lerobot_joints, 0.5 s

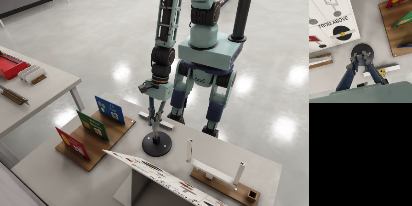R joints -1 31 -1 128 -2 0 2, 496 0 892, 35 -1 -94, 0 -100 1, 15. Torso joints 404. Base. Camera 931 354 1513, -58 -46 -68, -55 83 -8
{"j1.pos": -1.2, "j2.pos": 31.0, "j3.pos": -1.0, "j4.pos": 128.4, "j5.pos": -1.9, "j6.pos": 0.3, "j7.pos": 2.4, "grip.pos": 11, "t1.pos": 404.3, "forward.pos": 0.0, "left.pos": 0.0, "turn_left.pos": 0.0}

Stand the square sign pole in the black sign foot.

{"j1.pos": -1.3, "j2.pos": 33.1, "j3.pos": -1.1, "j4.pos": 128.3, "j5.pos": -1.8, "j6.pos": -1.6, "j7.pos": 2.5, "grip.pos": 0, "t1.pos": 404.3, "forward.pos": -0.2, "left.pos": 0.1, "turn_left.pos": 0.0}
